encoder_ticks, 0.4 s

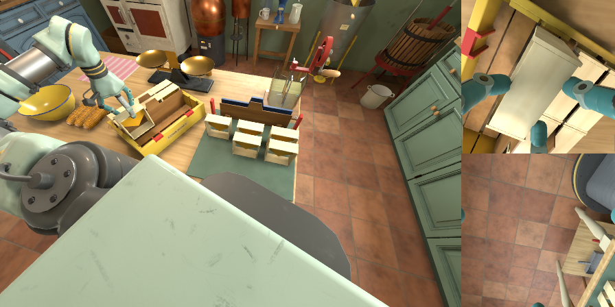R joints 130 87 -96 119 -145 164 52, 290 -459 1138, 0 0 -100, 0 100 0, 142, tips 0 -82 147, 71 41 147, -71 41 147. L joints 105 107 -98 106 -134 120 101, 242 613 978, 0 1 -100, -80 60 1, 54, tips 0 34 146, 33 -19 146, -29 -16 146. Torso joints 383. Base. Head 32 59. Camera 80 37 1401, 43 27 -86, 53 -85 0
3523,3042,959,3401,403,3913,2642,142,0,-82,147,71,41,147,-71,41,147,3242,3267,930,3252,524,3409,3202,54,0,34,146,33,-19,146,-29,-16,146,383,0,0,2048,2415,2721

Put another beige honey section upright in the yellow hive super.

3521,3043,959,3402,406,3909,2646,142,0,-82,147,71,41,147,-71,41,147,3279,3289,802,3289,512,3281,3296,39,0,32,146,29,-17,145,-27,-17,146,384,0,0,2048,2415,2721
